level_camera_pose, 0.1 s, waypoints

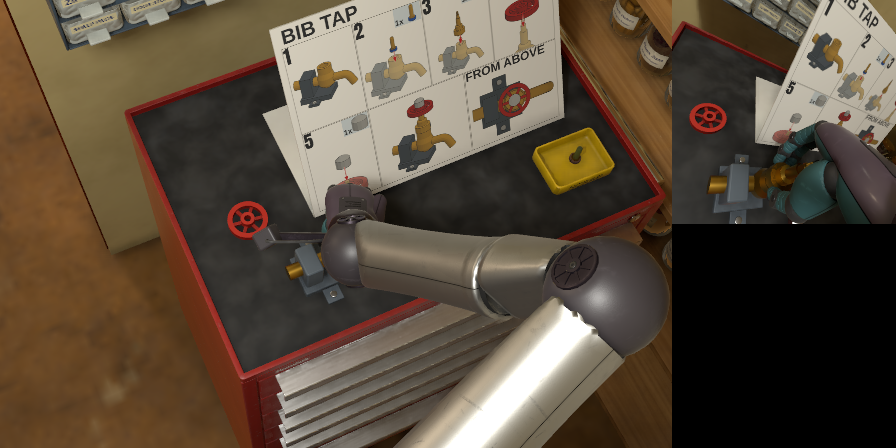R 47 1209 557, -1 100 -1, 5 1 100, 25, tips 15 26 124, 24 65 125, 6 67 125, -10 43 56, -22 42 51. Base. Camera 1300, 3 90 43, 100 -4 0
R512802389499600499505501600025t500500500i500500500m500500500r500500500l500500500 B500500500

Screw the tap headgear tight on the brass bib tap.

R512802389500600500559500581011t501520494i498491497m499490496
